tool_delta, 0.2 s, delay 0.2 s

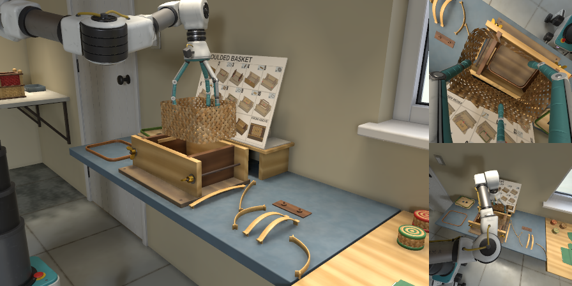R -46 231 1190, 5 100 -5, -66 7 75, 148, tips 0 -83 200, 68 41 201, -68 41 200. Base. Camera 483, 0 28 96, 100 0 0

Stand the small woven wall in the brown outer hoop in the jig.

R500499501500500500527t500499500i547508481m454508482 B499525501
